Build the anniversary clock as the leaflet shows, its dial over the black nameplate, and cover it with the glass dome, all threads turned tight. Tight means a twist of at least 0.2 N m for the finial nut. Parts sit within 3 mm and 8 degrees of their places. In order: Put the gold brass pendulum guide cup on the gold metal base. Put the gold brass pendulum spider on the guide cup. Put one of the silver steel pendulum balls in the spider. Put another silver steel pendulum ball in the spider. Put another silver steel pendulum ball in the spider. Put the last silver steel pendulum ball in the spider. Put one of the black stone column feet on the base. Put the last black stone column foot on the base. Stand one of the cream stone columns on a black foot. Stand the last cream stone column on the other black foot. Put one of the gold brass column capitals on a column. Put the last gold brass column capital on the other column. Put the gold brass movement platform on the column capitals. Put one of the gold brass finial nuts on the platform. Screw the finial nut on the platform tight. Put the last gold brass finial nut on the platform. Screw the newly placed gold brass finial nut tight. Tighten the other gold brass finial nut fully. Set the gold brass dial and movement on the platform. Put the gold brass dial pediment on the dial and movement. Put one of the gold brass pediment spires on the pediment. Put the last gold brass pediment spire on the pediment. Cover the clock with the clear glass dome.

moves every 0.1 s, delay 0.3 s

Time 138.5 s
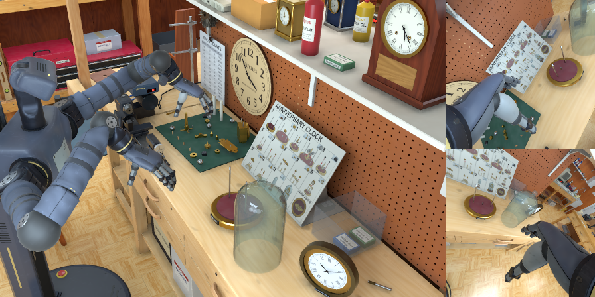C533 R449707520500600500600500499096t515488623i521606624m504606625r487607622l472604602e395692452 L474706619500600500400500501096t515512623i521394624m504394625r487393622l472396602e417694684

hold
R500498500 L500498500
R500493500e500493500 L500493500e500493500
R500487500e500486500 L500487500e500486500
R499481500e500481500 L499481500e500481500
R499477500e500479501 L499477500e500479500
R500475500e501478501 L500475500e500478499
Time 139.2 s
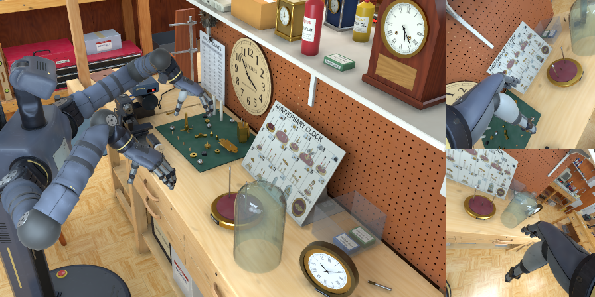C533 R449704520500600500600500499096t515488623i521606624m504606625r487607622l472604602e395688452 L474703619500600500400500501096t515512623i521394624m504394625r487393622l472396602e417691684

R500477500e501478501 L500476500e500478499
R500479500e500479500 L500478500e500479500
R500480500e500479500 L500480500e500480500
R500480500e500480500 L500480500e500480500
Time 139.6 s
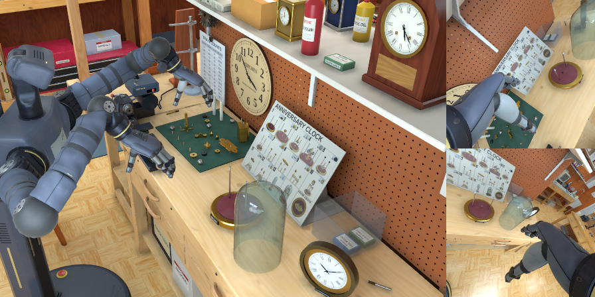C533 R449695520500600500600500499096t515488623i521606624m504606625r487607622l472604602e395681453 L474694619500600500400500501096t515512623i521394624m504394625r487393622l472396602e417683684

R500479500e500480500 L500480500e500480500
R499480500e500480500 L500480500e500480500
R499479500e500479500 L500479500e500480500
R500479500e500479500 L500479500e500480500
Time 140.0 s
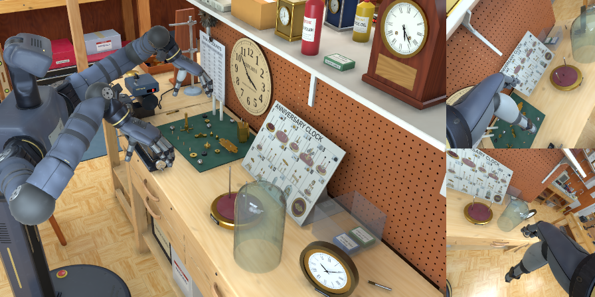C533 R449684520500600500600500499096t515488623i521606624m504606625r487607622l472604602e395670453 L474683619500600500400500501096t515512623i521394624m504394625r487393622l472396602e417672684

R500480500e500480500 L500481500e500480501
R500480500e500480500 L500480500e500479501
R500481500e500480500 L499481500e499480501
R500485500e499482499 L499485500e499483502
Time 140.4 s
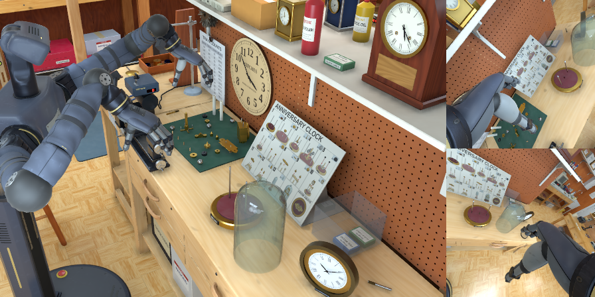C533 R449676520500600500600500499096t515488623i521606624m504606625r487607622l472604602e395663453 L474675619500600500400500501096t515512623i521394624m504394625r487393622l472396602e417665684

R500492500e499488499 L500492500e500489502
hold
R500500500
hold
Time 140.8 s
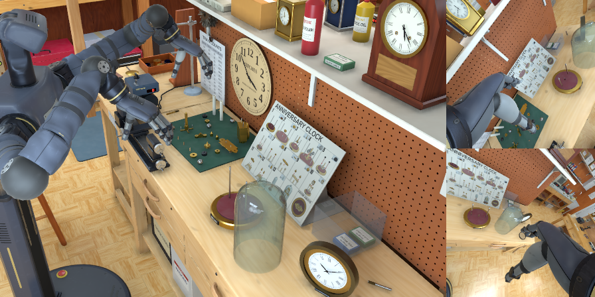C533 R449669520500600500600500499096t515488623i521606624m504606625r487607622l472604602e395654453 L474668619500600500400500501096t515512623i521394624m504394625r487393622l472396602e417657684

hold
hold
B500500501
B500500505
B500500512
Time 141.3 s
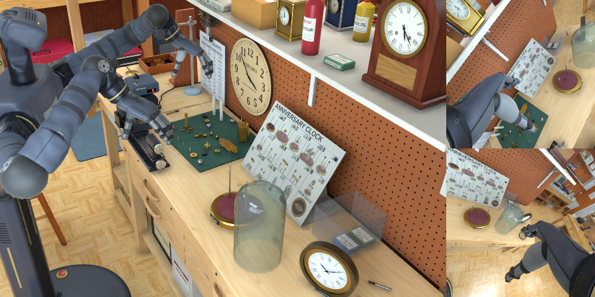C533 R449669520500600500600500499096t515488623i521606624m504606625r487607622l472604602e395653452 L474668619500600500400500501096t515512623i521394624m504394625r487393622l472396602e417656684

L500499501 B500500518
B500500524
R500500502 L499500502 B500500531
B500500537
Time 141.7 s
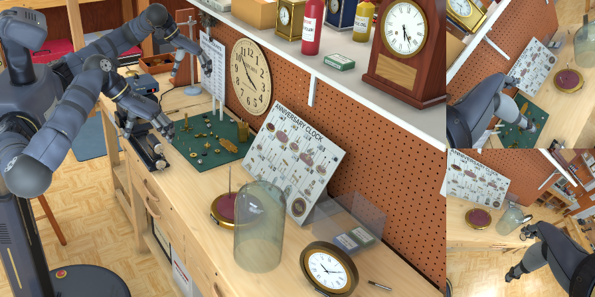C533 R451669522500600500600500501096t515488623i521606624m504606625r487607622l472604602e397653453 L473668622500600500400500499096t515512623i521394624m504394625r487393622l472396602e415656686

B500500542
B500500546
B500500552
L499499501 B500500557
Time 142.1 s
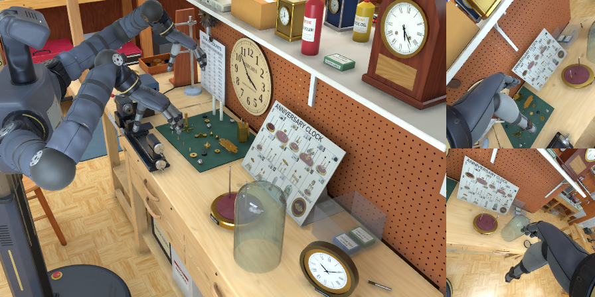C533 R455669534500600500599500511096t515488623i521606624m504606625r487607622l472604602e408653459 L467668635500600500401500489096t515512623i521394624m504394625r487393622l472396602e405656693

R500499501 B500500562
B500500565
B500500569
B500500572
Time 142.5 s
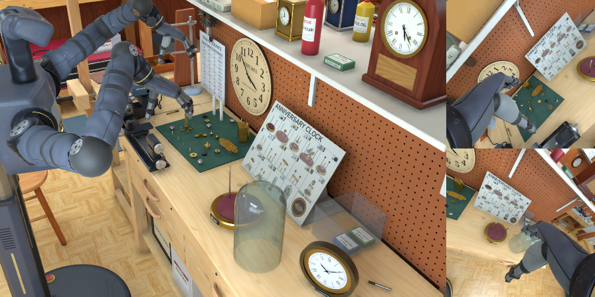C533 R461669554500600500596500527096t515488623i521606624m504606625r487607622l472604602e426653472 L456668656500600500404500473096t515512623i521394624m504394625r487393622l472396602e386656702

B500500576
B500500578
R499500501 L499500501 B500500580
B500500582
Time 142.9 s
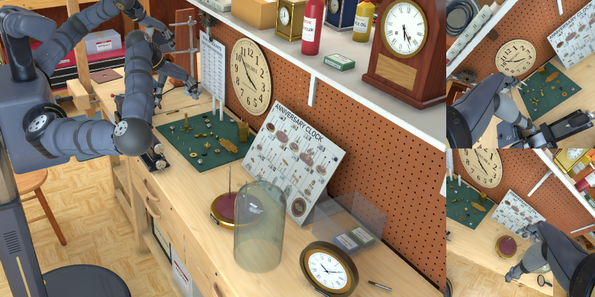C533 R463669585500600500587500550096t515488623i521606624m504606625r487607622l472604602e451653499 L433668683500600500413500450096t515512623i521394624m504394625r487393622l472396602e351656710

B500500583
B500500583
B500500584
B500500584
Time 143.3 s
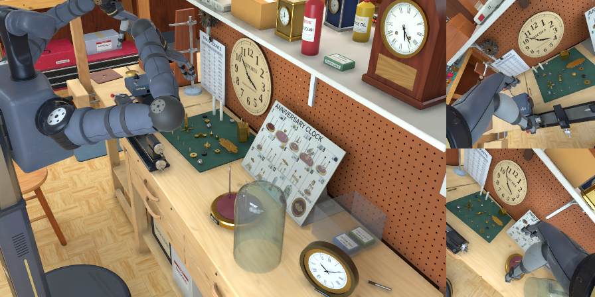C533 R458669613500600500574500568096t515488623i521606624m504606625r487607622l472604602e463653522 L408668701500600500426500432096t515512623i521394624m504394625r487393622l472396602e325656710

B500500583
B500500581
B500500579
B500500577
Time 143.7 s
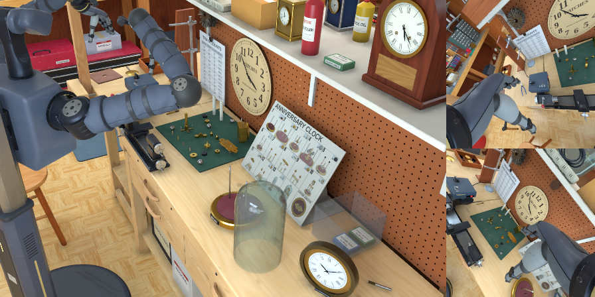C533 R445669642500600500554500584096t515488623i521606624m504606625r487607622l472604602e473653556 L374668715500600500446500416096t515512623i521394624m504394625r487393622l472396602e292656702

B500500574
B500500571
B500500568
B500500564
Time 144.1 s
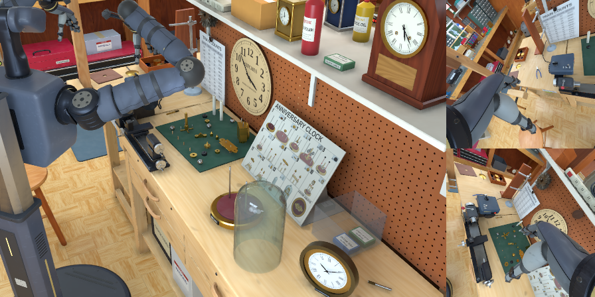C533 R423669668500600500529500596096t515488623i521606624m504606625r487607622l472604602e473653597 L335668719500600500471500404096t515512623i521394624m504394625r487393622l472396602e257656683

B500500559
R501499499 L501500499 B500500555
B500500550
R501500499 L501500500 B500500544
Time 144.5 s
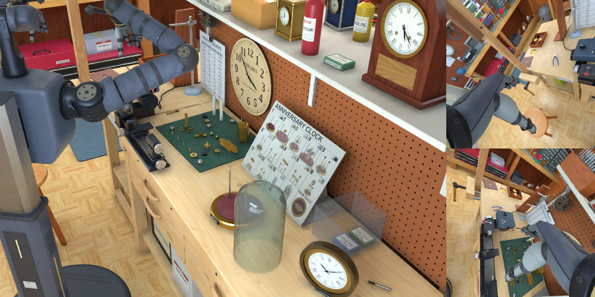C533 R406669682500600500512500599096t515488623i521606624m504606625r487607622l472604602e469653618 L310668716500600500488500401096t515512623i521394624m504394625r487393622l472396602e241656669

B500500539
B500500533
L501499500 B500500527
B500500521
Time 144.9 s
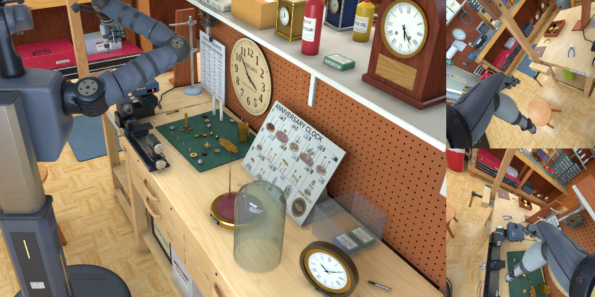C533 R390669691500600500497500600096t515488623i521606624m504606625r487607622l472604602e461653637 L290668711500600500503500400096t515512623i521394624m504394625r487393622l472396602e228656653

B500500515
R502500499 L502500500 B500500509
B501500503
B507500500
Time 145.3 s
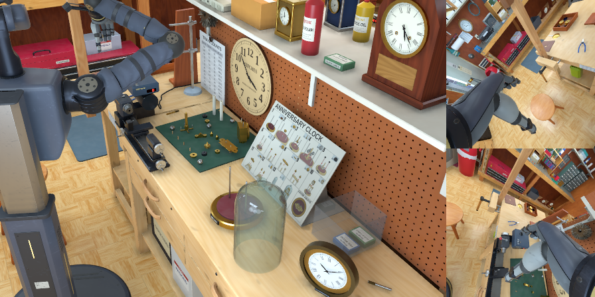C533 R381669694500600500489500599096t515488623i521606624m504606625r487607622l472604602e455653648 L280668707500600500511500401096t515512623i521394624m504394625r487393622l472396602e222656643

B518500499
B530500500
L498503506 B539500500
B548500500
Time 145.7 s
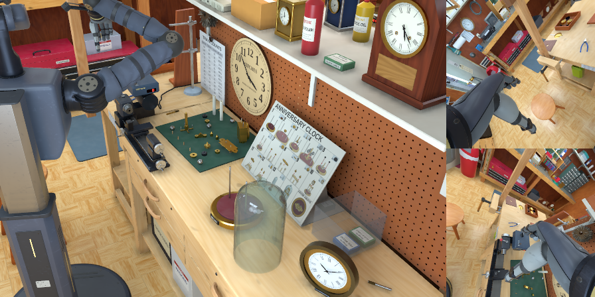C533 R380669696500600500488500599096t515488623i521606624m504606625r487607622l472604602e454653651 L279667707500600501512501401096t515512623i521394624m504394625r487393622l472396602e221656643

B555500499
R500500501 B560500499
B564500500
B566500500
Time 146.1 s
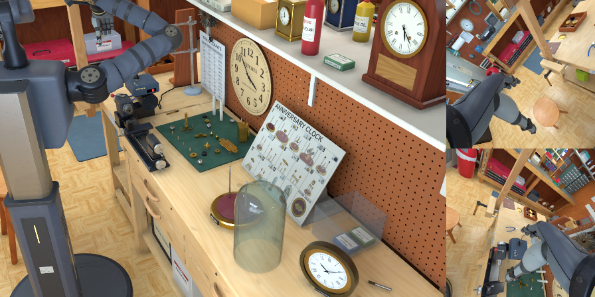C533 R377669715500600500488500599096t515488623i521606624m504606625r487607622l472604602e452653667 L276668727500600500512500401096t515512623i521394624m504394625r487393622l472396602e219656659

B565500500
B561500500
B557500500
B551500500
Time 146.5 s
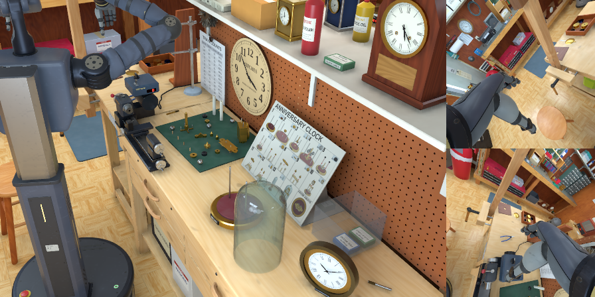C533 R374669744500600500489500599096t515488623i521606624m504606625r487607622l472604602e449653695 L273668755500600500512500401096t515512623i521394624m504394625r487393622l472396602e216656687

B543500500
B533500500
B522500500
B511500500
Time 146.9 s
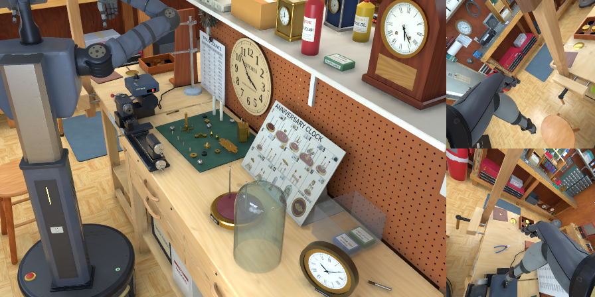C533 R371669768500600500488500599096t515488623i521606624m504606625r487607622l472604602e446653720 L270668779500600500512500401096t515512623i521394624m504394625r487393622l472396602e213656712

B503500496
B500500486
B499500473
L502500502 B499500460
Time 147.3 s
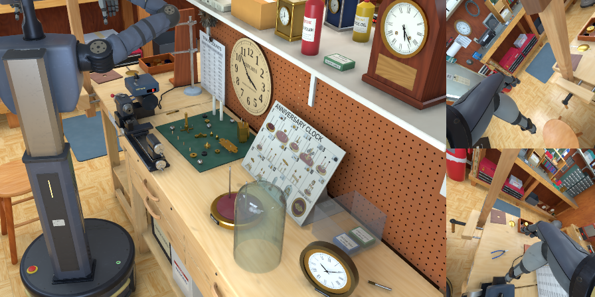C533 R371669777500600500489500599096t515488623i521606624m504606625r487607622l472604602e445653731 L269668788500600500511500401096t515512623i521394624m504394625r487393622l472396602e212656723

R503501501 B500500449
L503500500 B500500440
B500500434
B500500429
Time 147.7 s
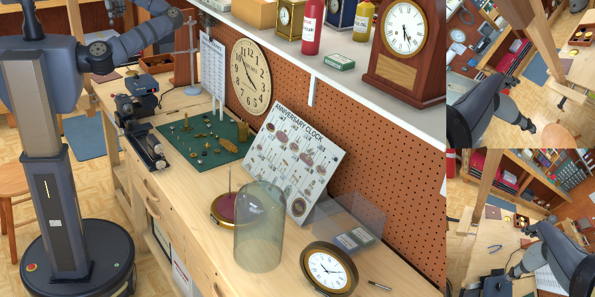C533 R381669771500600500498500600096t515488623i521606624m504606625r487607622l472604602e450653721 L282668792500600500502500400096t515512623i521394624m504394625r487393622l472396602e217656731

B500500427
B500500427
B500500430
L500500500 B500500435
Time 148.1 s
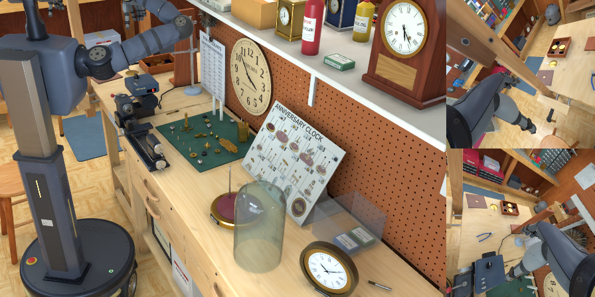C533 R404669757500600500519500598096t515488623i521606624m504606625r487607622l472604602e460653696 L311668799500600500481500402096t515512623i521394624m504394625r487393622l472396602e234655752

B500500442
B500500452
B500500464
L498500501 B500500476
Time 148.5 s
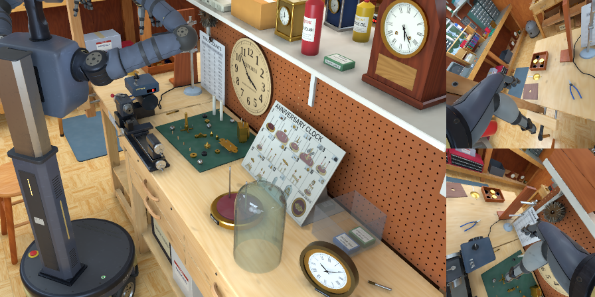C533 R423669739500600500539500592096t515488623i521606624m504606625r487607622l472604602e465653667 L341668799500600500461500408096t515512623i521394624m504394625r487393622l472396602e256655770

R498500502 B500500489
L497500501
hold
L499500500
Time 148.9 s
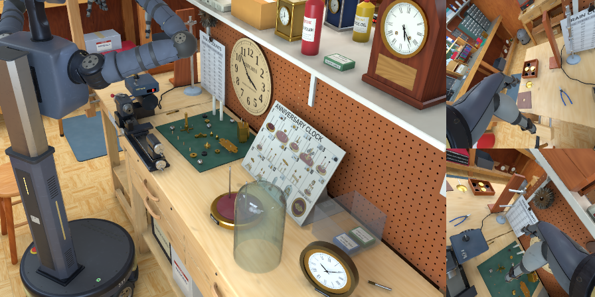C533 R431669729500600500548500588096t515488623i521606624m504606625r487607622l472604602e465653650 L355668797500600500452500412096t515512623i521394624m504394625r487393622l472396602e270655778

hold
hold
hold
Ri498500500m500487500r500495501
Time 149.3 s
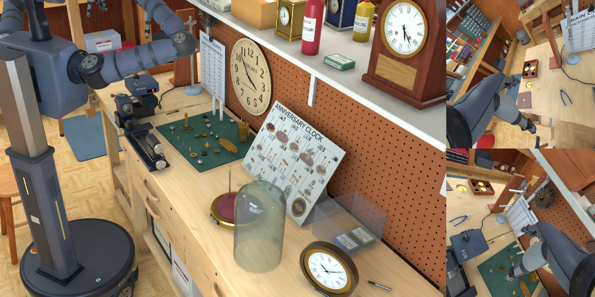C533 R430669730500600500548500588096t515488623i521606624m504606625r487607622l472604602e465653650 L355668798500600500452500412096t515512623i521394624m504394625r487393622l472396602e270656778

Ri496500500m500461491r500472499l501485506
Ri495500500m501443468r501440477l505454502
Rm502453453r502441452l507436478
Ri498500500m502476459r504465447l506452454
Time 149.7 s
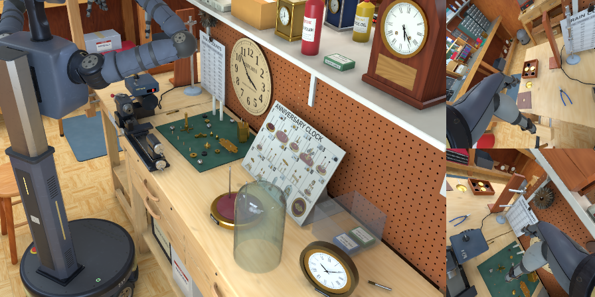C533 R431669730500600500548500588096t515488623i520606624m504599625r487604622l472604602e465653650 L355668798500600500452500412096t515512623i521394624m504394625r487393622l472396602e270656778

Rm501494478r502491466l504479458
Rl501499477
Rl501500495
R500498500r500500499l501500498
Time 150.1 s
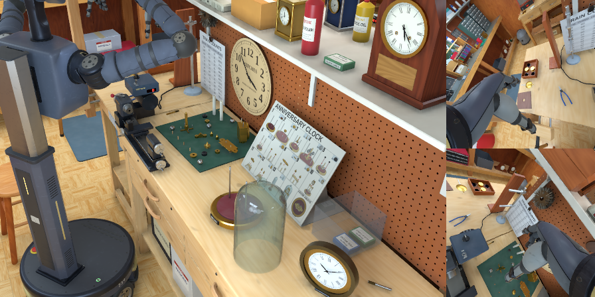C533 R431669730500600500548500588071t515488623i516604624m506544578r490540573l478537574e465653650 L355668798500600500452500412096t515512623i521394624m504394625r487393622l472396602e270656778

R500492500l501500498
R500487499t500506502i499494502l500501498
R502488499500501500500t500512501i499489501
R506494498500503500500i500488501
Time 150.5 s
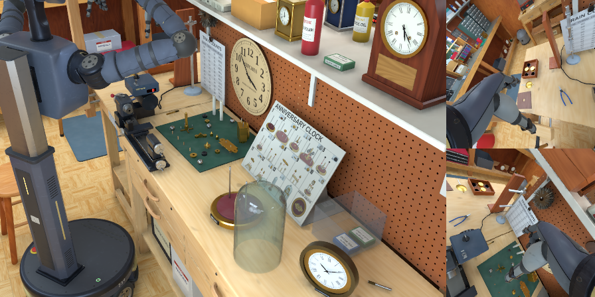C533 R431668730500600500548500588072t515488623i516605624m506544575r490540567l479538562e465653650 L355668798500600500452500412096t515512623i521394624m504394625r487393622l472396602e270656778

R510504496499505499500t500511500i500489500
R517516493499507499500t500511500i500489500
R526527489499511499500t500513500i500488500
R532534486499515499500t500512500i500488500
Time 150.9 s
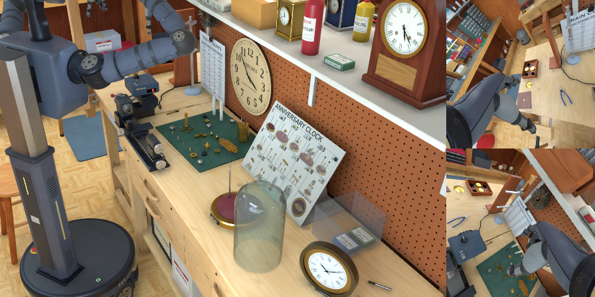C533 R432665729500600500551500586054t515499624i515593625m506544575r490540566l479539560e465652651 L355668798500600500452500412096t515512623i521394624m504394625r487393622l472396602e270656778

R533538483498517499500t500505500i500499500
R532540481498517499500t500506500i500493500m500500499r500500499l500500499
R530540480498518498500t500499500i500498500r500501500
R527540479498518498500t500503500i500496500
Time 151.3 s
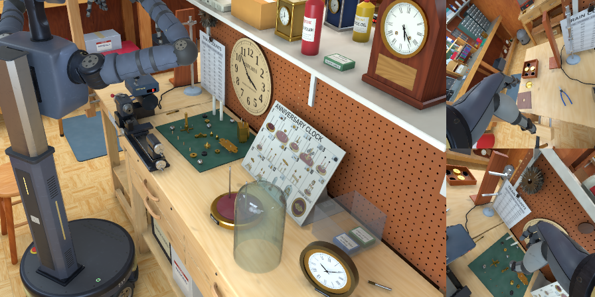C533 R444677724501600498566501575034t515513624i515579625m506544575r490540566l479539560e467658644 L355668798500600500452500412096t515512623i521394624m504394625r487393622l472396602e270656778

R525541477498518499500t500504499i500495499
R524542475498518499500t501516498i502484497m500500498r500500498l501501498
R522542474498518499500t500501500i500498500m500500501r500499500l501500500
R519542472498518499500t500498501i500504501m500500501
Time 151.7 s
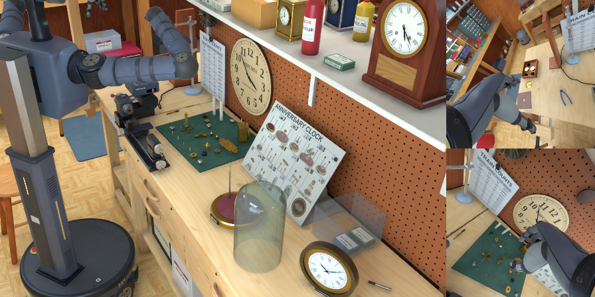C533 R457695715502600495584501555030t515515625i515577626m506544574r490541566l478539559e467667633 L355668798500600500452500412096t515512623i521394624m504394625r487393622l472396602e270656778

R517542471497518499500r500500501
R515542470497518499500l500500501
R512542469498517499500
R509542467498517499500
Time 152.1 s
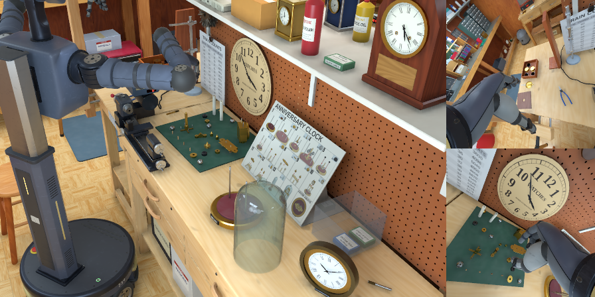C533 R467714703501600491596502529024t515519624i516573625m506544574r490540566l479539559e466674623 L355668798500600500452500412096t515512623i521394624m504394625r487393622l472396602e270656778

R507541466498517499500
R506541466498517500500
R504541465497517500500
R501540465497517500500
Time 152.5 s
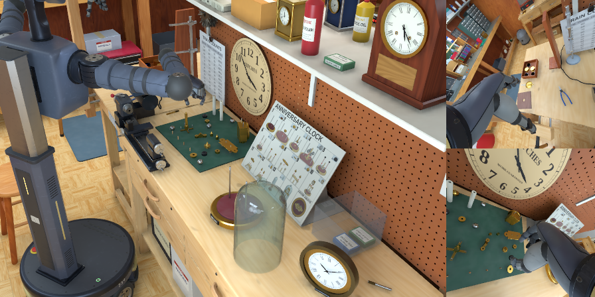C533 R472733688499599488600501503026t515518625i516575626m506544574r490540566l479539560e463678615 L355668798500600500452500412096t515512623i521394624m504394625r487393622l472396602e270656778

R499538465498516500500
R498532469498513499500
R498523477499509499500
R498517485499506500500
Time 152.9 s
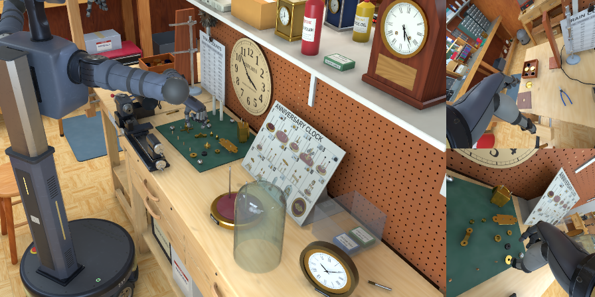C533 R473751673495599485597501477026t515518625i516575626m506544574r490540566l479539560e460679610 L355668798500600500452500412096t515512623i521394624m504394625r487393622l472396602e270656778

R498516491499504500500
R499516495
R500516497
R499513498
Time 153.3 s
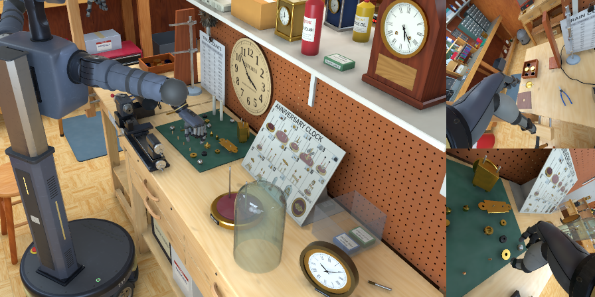C533 R472761663494599484593500464026t515518625i516575626m506544574r490540566l479539560e459679608 L355668798500600500452500412096t515512623i521394624m504394625r487393622l472396602e270656778

hold
hold
hold
hold
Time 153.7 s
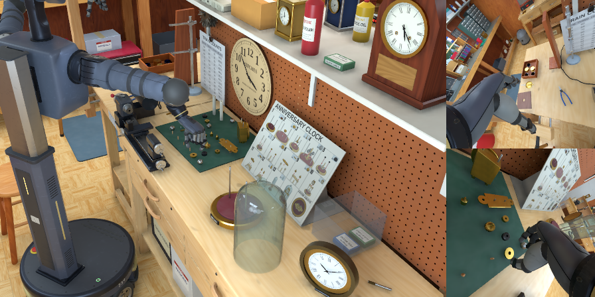C533 R472768662494598484593500464026t515518625i516575626m506544574r490540566l479539560e460680610 L355668798500600500452500412096t515512623i521394624m504394625r487393622l472396602e270656778

R499506501
R498513501
R497516500
R498516499
R499514499
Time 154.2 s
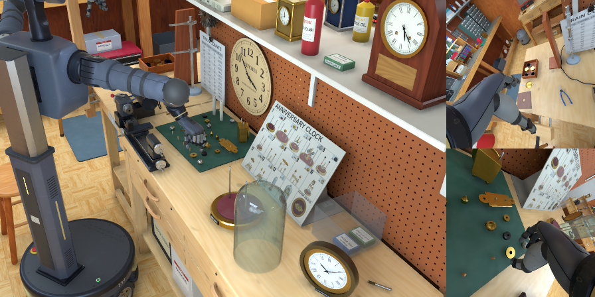C533 R471770662494598484593500464026t515518625i516575626m506544574r490540566l479539560e461680611 L355668798500600500452500412096t515512623i521394624m504394625r487393622l472396602e270656778

R499512499
R499507499
hold
Rt500506500i499495500
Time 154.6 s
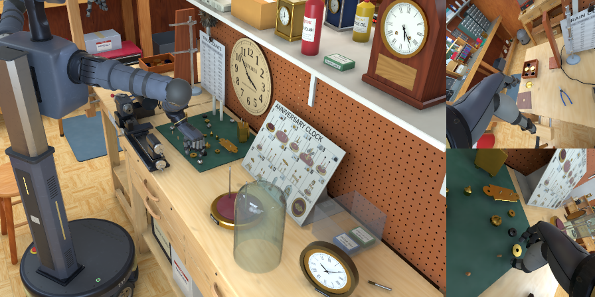C533 R471776662494598484593500464026t515518625i516575626m506544574r490540566l479539560e462682614 L355668798500600500452500412096t515512623i521394624m504394625r487393622l472396602e270656778

R500504499500501501500
hold
Rt501507500i501493500
hold
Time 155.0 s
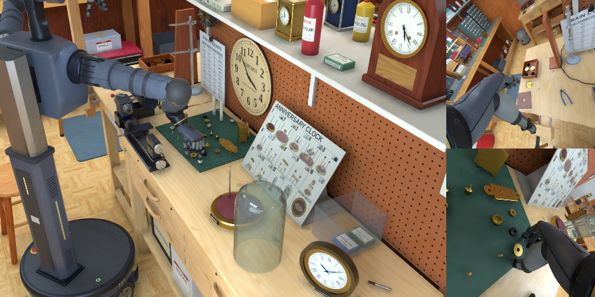C533 R470776662494599484593500464026t514519625i515575626m506544574r490540566l479539560e462683615 L354668798500600500452500412096t515512623i521394624m504394625r487393622l472396602e270656778

Rt501506500i501492500
Rt501507499i500491499
Rt501508499i500491499
Ri501490499
hold
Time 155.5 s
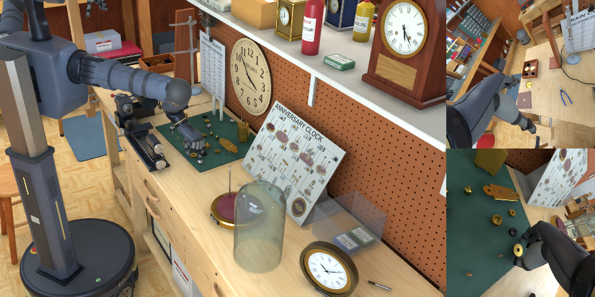C533 R471776662494599484593500463019t514524625i515573626m506544574r490540566l479539560e462683615 L354668798500600500452500412096t515512623i521394624m504394625r487393622l472396602e270656778

Rt501503499i501494499
Rt502509497i502489497m500500498r500500498l500500498
Rt502515495i503484495m500500497r500500497 L501500500
Rt502516496i503482495m500500497l501500497
R499502500m500500497r500500497l501501497
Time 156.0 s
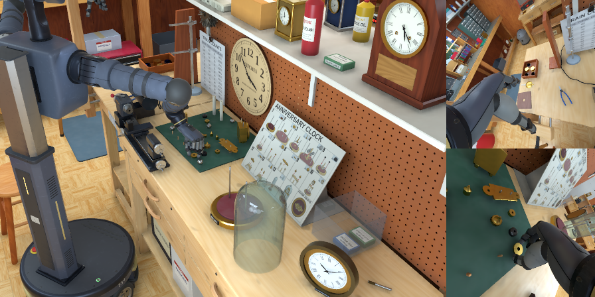C533 R471776662494599484593500463014t514527625i515569626m506544574r490540566l479539560e462683615 L354668798500600500452500412096t515512623i521394624m504394625r487393622l472396602e270656778

R499498500m500500497r500500497
R499494500m500500497l501501498
R500488500t501513496i502486496m500500497r500500497l500500498
R500485500t501509498i501491498m500500497l500500498
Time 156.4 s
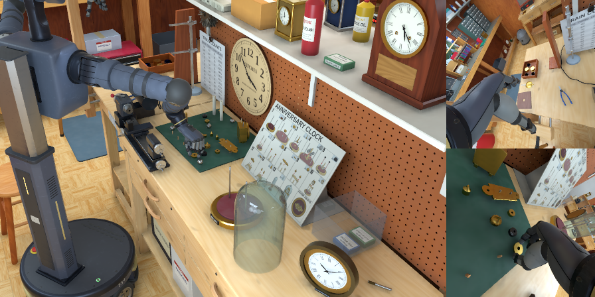C533 R471776662494598484593500463012t515529624i515568625m506544570r490540563l479539556e462683614 L355668798500600500452500412096t515512623i521394624m504394625r487393622l472396602e270656778

R499485500t501507498i501493498m500500497r500501497l500500498
R500489500m500500497l500501498
Rm500501498
R500499500r500501499
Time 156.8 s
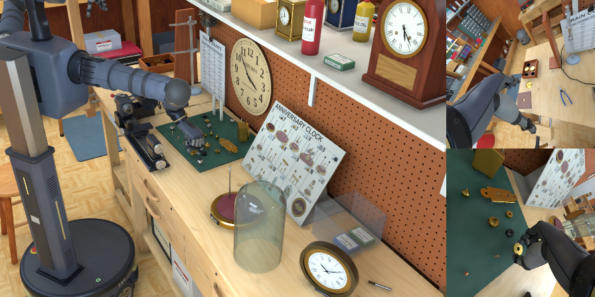C533 R470772662493598484593500463013t515528624i516567625m506544567r490540560l479540554e461681612 L355668798500600500452500412096t515512623i521394624m504394625r487393622l472396602e270656778

hold
hold
R500494500
R500487500
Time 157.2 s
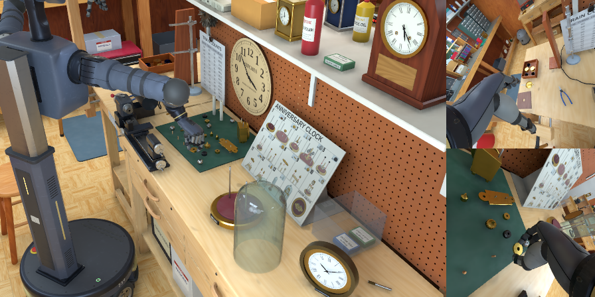C533 R470769662493598484593500463014t515527624i516568625m506545564r490542558l479541552e461681611 L355668798500600500452500412096t515512623i521394624m504394625r487393622l472396602e270656778

R502484498500499500500
R504485496500498500500
R508488492500496500500
R513491487500494500500
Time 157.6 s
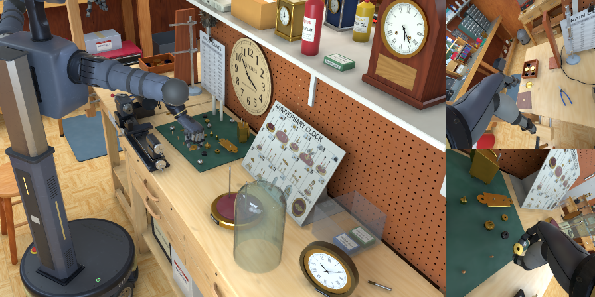C533 R471766662493598484593500463014t515527624i516568625m506545564r490542557l479541552e460680609 L355668798500600500452500412096t515512623i521394624m504394625r487393622l472396602e270656778

R522488479500491499500
R529484471500487499500e470488460
R532482465500485500500t501509498i500492498r499501500
R531481462501484500500t501510498i500490498r499501499l500501500
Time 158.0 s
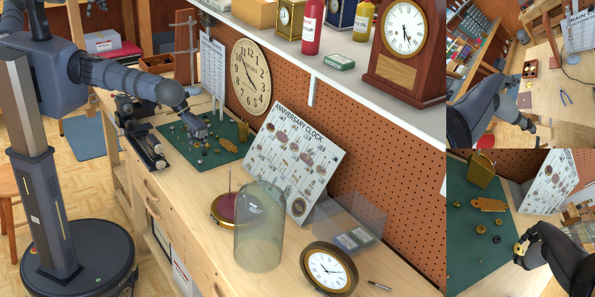C533 R475761657494598483596500470014t515527624i516568625m506545564r490542557l479541552e456677602 L355668798500600500452500412096t515512623i521394624m504394625r487393622l472396602e270656778

R530481460500484499500t501512497i501488497m500500499l500501499
R529481459500484499500t502513497i502487497
R527482458500484500500t502515496i503485496
R525482457500483499500t502516496i503484496r500501499
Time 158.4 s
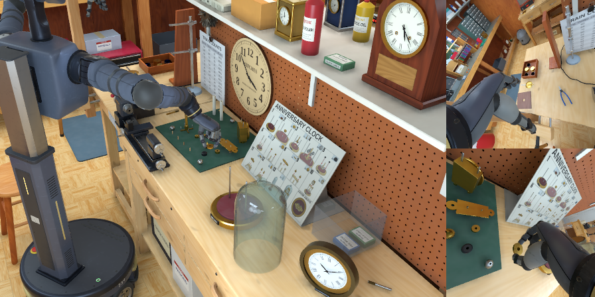C533 R491752639499598483600500496013t515528624i515568625m506545564r490543557l478542552e437668582 L355668797500600500452500412096t515512623i521394624m504394625r487393622l472396602e270656778

R523482455501483499500e472479489
R520482455501484500500e478474495
R515484461500486499500e488474502
R511488468500488499500e494477505
